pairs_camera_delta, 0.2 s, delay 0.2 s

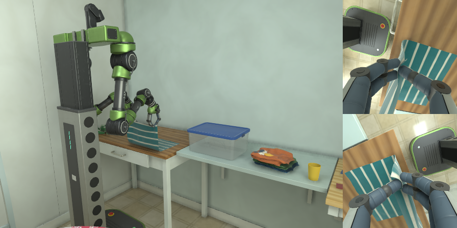R -120 80 1748, 3 98 20, -81 14 -56, 0, tips 0 -7 142, 12 8 144, -12 10 145. L -331 49 1927, 2 98 20, 48 -18 86, 0, tips 0 6 141, 12 -8 144, -12 -9 144. Base. Camera 1400, -2 -98 -20

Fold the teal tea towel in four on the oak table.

R: position x=+5 y=+1 z=+8 rotation rx=+1.3 ry=+0.1 rz=-0.7 thumb thumb_x=+0 thumb_y=+16 thumb_z=-9 index index_x=+0 index_y=-15 index_z=-7 middle middle_x=+0 middle_y=-15 middle_z=-7 | L: position x=+5 y=+1 z=+7 rotation rx=+1.0 ry=+0.2 rz=-1.1 thumb thumb_x=+0 thumb_y=-15 thumb_z=-7 index index_x=+0 index_y=+13 index_z=-6 middle middle_x=+0 middle_y=+14 middle_z=-7 | base forward=+0 left=+0 turn_left=+0.0
